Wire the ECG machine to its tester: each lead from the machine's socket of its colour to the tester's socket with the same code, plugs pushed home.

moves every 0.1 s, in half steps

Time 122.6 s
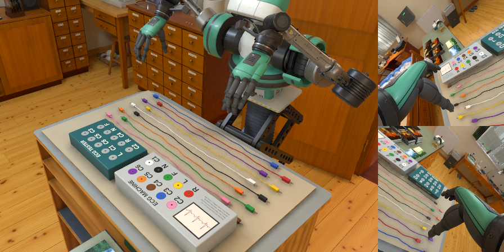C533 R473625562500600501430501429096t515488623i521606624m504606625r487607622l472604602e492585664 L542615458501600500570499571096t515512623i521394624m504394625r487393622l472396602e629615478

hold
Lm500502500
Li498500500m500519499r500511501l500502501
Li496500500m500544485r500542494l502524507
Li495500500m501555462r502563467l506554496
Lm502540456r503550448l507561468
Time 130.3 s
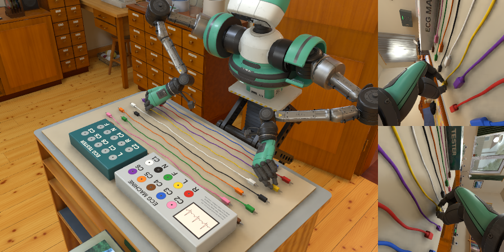C533 R464692578454572552425500434000t514538624i517559625m506544565r491541558l479540552e472600625 L576690456548572450572500570000t515463624i516440625m507456564r490459557l478459552e653634485

R483416465478508490500t505517494i502482493m500501498r499501499l500501499 L485414490512492521500m500499499r500499499l500499499
R472402438466512483500t504510497i501489496r499501499l500501499 L469396485519488534500
R463402420459514480500 L457394479525486541500
R461412410454514480500r500501499 L450402476526486543500
R459418405452514479500t502512496 L441412474526486543500
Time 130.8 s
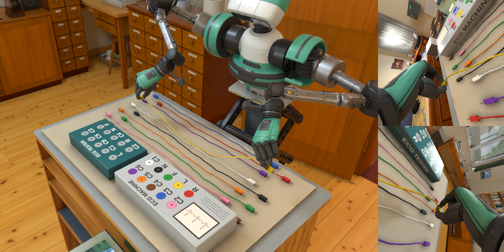C533 R457669561470590531418492443001t516536624i516559625m506545563r490542556l478541551e475595637 L566666452527591469563508577001t516464624i516441625m507455563r490458556l478458551e654628485

R461424401452516479500t502513495i502487496r500501499 L433424477526486543500
R469440394452516479500t502516494i503485494 L419442479525484545500e459490480
R475458386450516478500t502519493i503482493 L409460481525484545500t501487495i502512496r499499500e452496479
R479474379450516478500t503521491i504479491 L403474480524486543500t502484494i503514495
R479482377450516480500t503524490i504477490 L400484481524486543500t502481493i503517494
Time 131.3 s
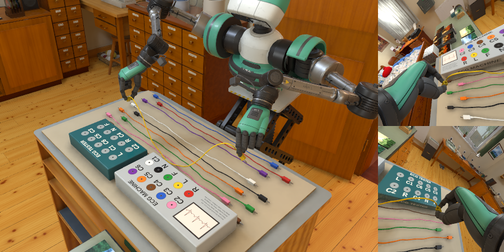C533 R450655530491599492409489461000t516537624i517559625m506545563r490543556l478542551e475594628 L543652447491599493548511587000t516463624i516441625m507455563r490457556l478458551e642627480

R484488377451516481500t503526488i504474488 L400488483525486545500t502479492i503520492
R486490378452516479500t503525489 L401490484525484545500t502477490i503523490
R487490376450514478500 L401490484525484545500t503475488i505525488
R488494379451514481500e491566431 L403496484523486544500e450516494
R490506406461512484500e483596452 L416512486521486539500i501526488
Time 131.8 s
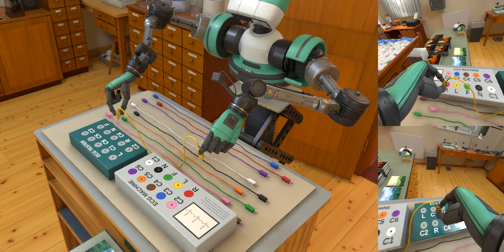C533 R446651496506587451403494478000t515537624i516559625m506545563r490543556l478542551e474603610 L515649443452587511532506595000t514462623i517441625m507455563r490457556l478458551e627631477

R490514455478508491500e486574473 L426528487520488536500i504525488
R496508489492504498500 L448528493516490528500t503482492
R502500501t504523490i504478490r500501500 L477512498i504519491
Rt503514495i503485495 L497504501500498504500t500504503i499497503m500501512r500503510l501503509
Rt502510497i500489496 Lt501502503
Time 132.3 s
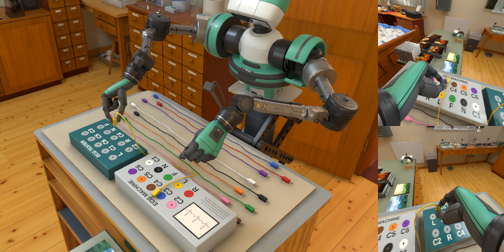C533 R445652490507582443402496482000t515538624i519559625m506545563r490543556l478542551e472612607 L503652442436575516524501597000t514457622i517447624m507456565r490458558l478459553e621636477

Ri499488496 Li500500501
Lt501498501i501504500
Rt503512496 Lt501491497i502510497m500500499r500499500l500500499
Lt503480491i504520491m500500497r500500497l501500498
Lt502481492i503519492l501500497
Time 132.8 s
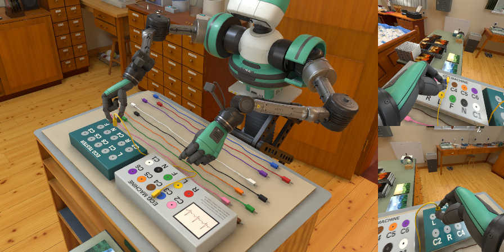C533 R445653490507582443402496482001t516536624i516559625m506545563r490543556l478542551e472612607 L503653442435575515524501597000t515457624i516448625m507456573r490460565l479461559e622636477

Lt502491497i502509497m500500497r500500497l501499497
L496498498496504498500t501494498i501506498l500500499
L491498496488512497500t501503499i500498499m500500501r500500501l500500501
L485498495477520493500t501513500i499489500m500500503r500500502
L479498492467530491500t500515500i498486501m500500504l500500502
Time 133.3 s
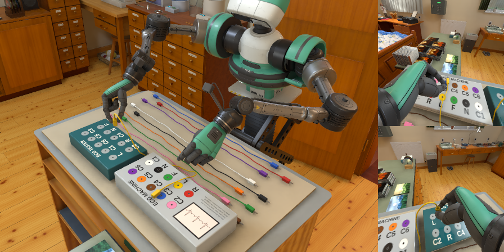C533 R445653490507582443402496482001t516536624i516559625m506545563r490543556l478542551e472612607 L501653441439578514532508594000t515461624i517445625m507456572r490460564l479461557e620636477

L478496491461536488500i499489501r500500502l500500502
L478496491459536489500i499495500r500500502
L478496491459536489500
L478498491459536489500t501500500
L478498490460536487500
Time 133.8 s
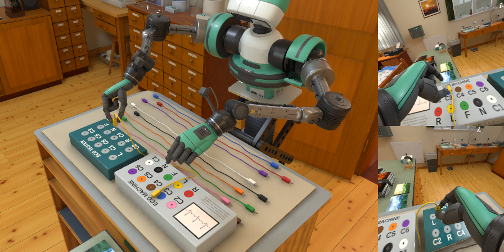C533 R445653490507582443402496482001t516536624i516559625m506545563r490543556l478542551e472612607 L496653438451587502563533570013t515473624i515434626m507456575r490460566l478461559e615634477

L479498492460536487500
Rt501512496 L479498492459536489500
L479500492459538489500
L480504490460538487500
L479506492460536487500t500499500
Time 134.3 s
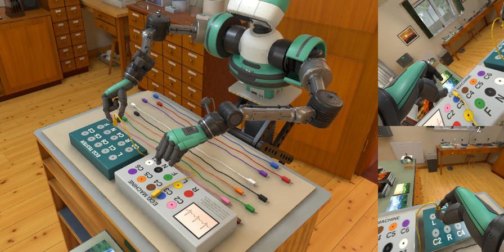C533 R445653490507582443402496482001t515537624i516559625m506545563r490543556l478542551e472612607 L490653435460590485585543530013t515473624i515434626m507456575r490460566l479461559e608633478

L481508493460536487500
L483510494459536489500
L485514495459538489500
L487518496460538487500
L490522497460536487500e480502506
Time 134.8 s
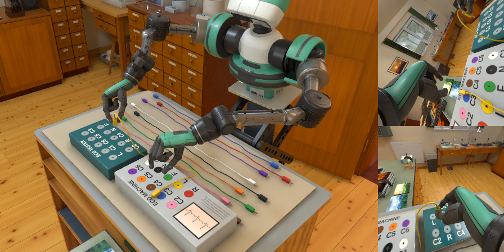C533 R445653490507582443402496482001t515537624i516559625m506545563r490543556l478542551e472612607 L486657432461586466592535484012t515472624i515434626m507456575r490460566l479461559e600634480

L494522499459536489500e484502506
L498522499459536489500
L502524501460538487500
L502526501461534488500
L499524502465530490500
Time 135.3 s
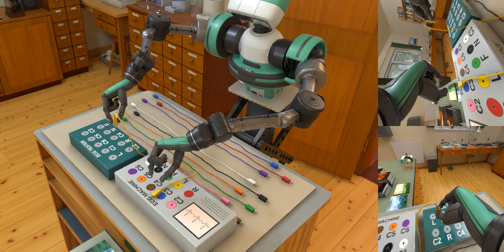C533 R445653490507582443402496482001t515537624i516559625m506545563r490543556l478542551e472612607 L485663432456575450583512445012t515472624i515434626m507456575r490460566l479461559e597636481

L502526501473524491500
L502530501485516495500
L502528501493506497500
L502520501
L500508500
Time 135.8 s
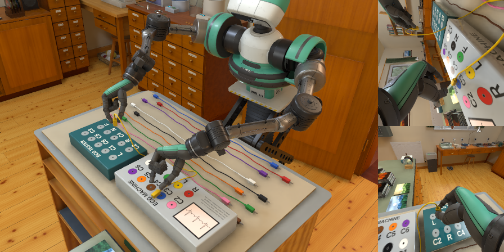C533 R445653490507582443402496482001t515537624i516559625m506545563r490543556l478542551e472612607 L485669432453570446576500435012t515472624i515434626m507456575r490460566l479461559e596639482

L500504500
hold
hold
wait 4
L501496503
hold
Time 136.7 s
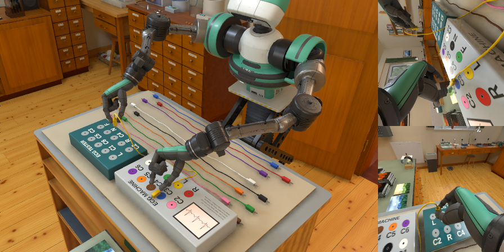C533 R445653490507582443402496482001t515537624i516559625m506545563r490543556l478542551e472612607 L485670432453570446576500435012t515472624i515434626m507456575r490460566l479461559e596639482

L500498500
hold
L500500500
L499506502
L499516502503498499500
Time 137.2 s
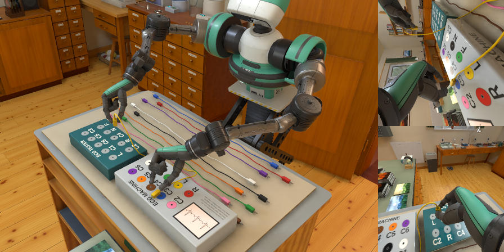C533 R445653490507582443402496482001t515537624i516559625m506545563r490543556l478542551e472612607 L485670432453570446576500435012t515472624i515434626m507456575r490460566l479461559e596639482

L499524502504498497500
L499526502504498497500
L500522500501498498500
L500516500
L502510501
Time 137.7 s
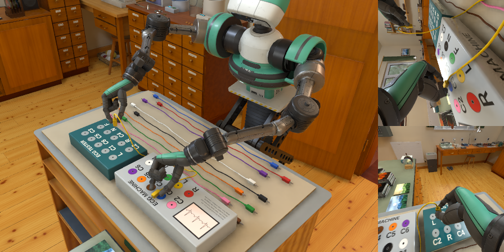C533 R445653490507582443402496482001t515537624i516559625m506545563r490543556l478542551e472612607 L484676432455572446577500436012t515472624i515434626m507456575r490460566l479461559e594641483

hold
L500502500
hold
hold
Rt501511496
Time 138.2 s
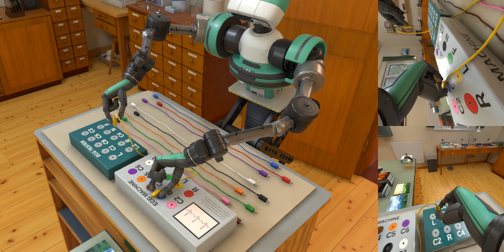C533 R445653490507582443402496482001t515537624i516559625m506545563r490543556l478542551e472612607 L484677432455572446577500436012t515472624i515434626m507456575r490460566l479461559e594642483

L502498501
hold
Lt500499500i500502500
L500500500500498500500t500497500i501504500
L500500500500496500500i500504500
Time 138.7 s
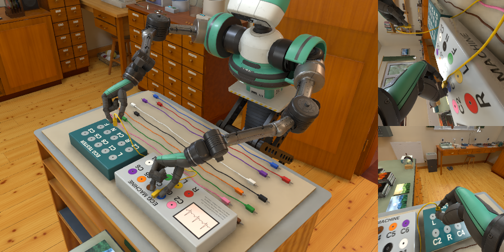C533 R445653490507582443402496482001t515536624i516559625m506545563r490543556l478542551e472612607 L484677432456572446577500436010t515471624i515435626m507456575r490460566l479461559e595642483

L499500502501496498500t499497500i500504500
L501498503501496498500t499497500i500504500
Li501504500
Lt500497500i500504500
Lt500497500i500505500
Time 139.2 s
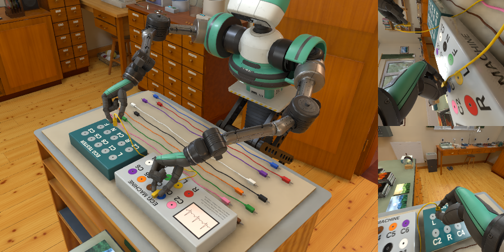C533 R445653490507582443402496482001t515536624i516559625m506545563r490543556l478542551e472612607 L485677432458572445579500439004t515467624i516441626m507456575r490460566l479461559e595641483

Lt501496499i501505498m500500499
Lt502485495i503516493m500500497r500499498l500500498
Lt503475490i505524488r500500497l501500497
Lt503473488i505526487m500500497r500500497
Lm500500497r500500497l501499497
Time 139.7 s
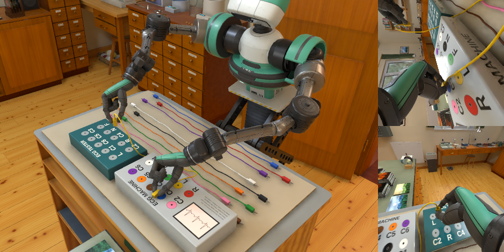C533 R445653490507582443402496482001t515536624i516559625m506545563r490543556l478542551e472612607 L485677432458572445579500438000t515465624i516443625m507456572r490460563l479461557e595641483

Lm500500497r500500497
Lm500500497r500500497l500499498
L500496500502498501500m500500497r500499497l500500498
L500480500507494503500
L500466500511490505500m500500497r500499497l500499498e506482492
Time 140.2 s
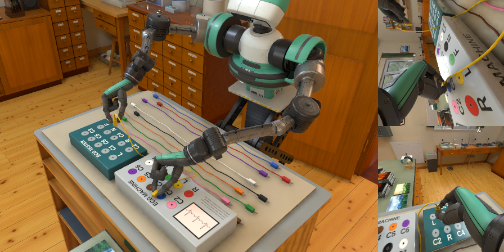C533 R445653490507582443402496482001t515536624i516559625m506545563r490543556l478542551e472612607 L484676432458573446580502440000t515465623i516443625m507456567r490459559l479460553e595641482

L501472498
Lm500500497r500499498l500499498
L499498502
R500498500
Lm500499499r500499499l500499500
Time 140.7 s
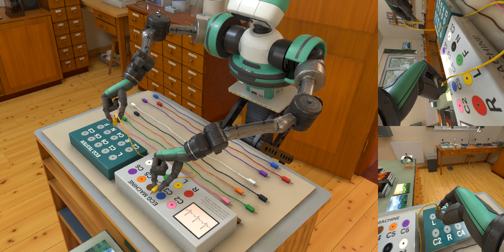C533 R445653490507582443402496482001t515536624i516559625m506545563r490543556l478542551e472612607 L484672432459574447582505443000t515465623i516443625m507456564r490458556l478459551e596639482

hold
R502498501
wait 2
R499498502
R497494505
R494486513498500499500
R485474526497500501500e497480525
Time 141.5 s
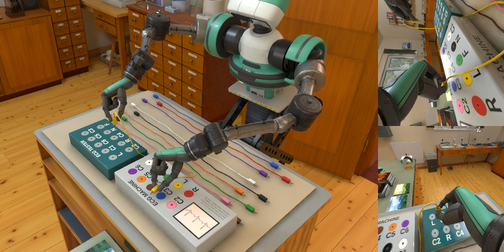C533 R444652491507582443402496483001t515536624i516559625m506545563r490543556l478542551e472611608 L484673432459574447582505443001t515465623i516443625m507455563r490457556l478458551e596639482

R476460540496500500500e495474542
R471450555496502500500e495470557
R469446569494504499500e498468568
R470438581494504499500t501512496i502486495e503462581
R471442593494504499500t501511497i502488496e508466590 L502500501
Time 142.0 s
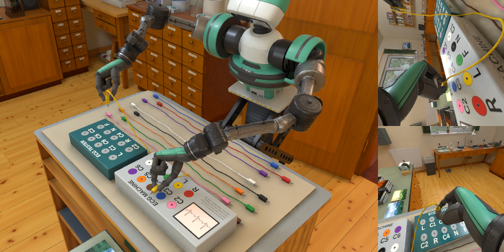C533 R437639506506579439401495485001t515536624i516559625m506545563r490543556l478542551e471603624 L484673432459574447582505443001t515465623i516443625m507455563r490457556l478458551e596639482

R476440600491504500500t501512496i502486495e512474599
R485450604491504500500t502515495i502484494e518482602
R495458602491502500500t503518493i503481492e524490603
R508468599492500498500t503521492i504479491e527502600
R520478592494500499500t503524490i504477489e528516594
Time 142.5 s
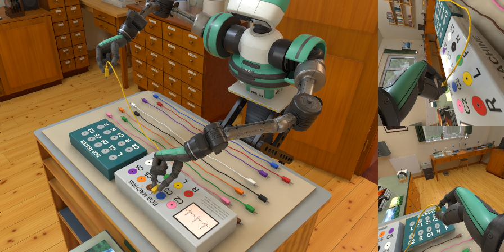C533 R434626532504573432401494488000t515537624i521558625m506545563r490543556l478542551e477599651 L485673432459574447582505443001t515465623i516443625m507455563r490457556l478458551e596639482

R532484580491496500500t504526489i500474487e527532586
R544492566491492500500t508524490e527540577
R557498552492490498500t512524490e524548565
R566500538494486499500t513525489i503476488e520554552
R575500525494482499500e516556541
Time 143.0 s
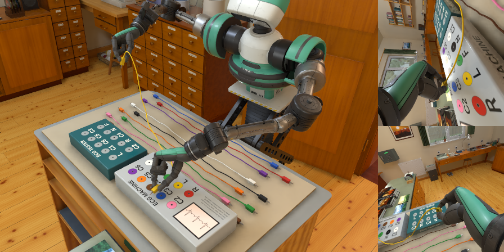C533 R447624548509567426402494482000t512537624i517558625m506545563r490543556l478542551e483611670 L485672432459574447582505443001t515465623i516443625m507455563r490457556l478458551e596639482

R580498514494480499500e511554528
R584498505494480499500e507552519
R582496500494478499500t503527488
R578494495494478499500
R569492495495480497500e500526500 Le500502500
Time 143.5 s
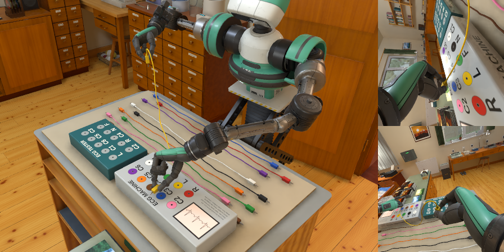C533 R469623549524562425407492464000t519536624i516558625m506545563r490543556l478542551e485623675 L485672432459574447582505443001t515465623i516443625m507455563r490457556l478458551e596639482

R558492495496484498500e500520496
R542492496498488499500t500527488e497510496
R525498499498492499500e500506500
Rt500525489i504477489e502502501
Rt499517494i502485494
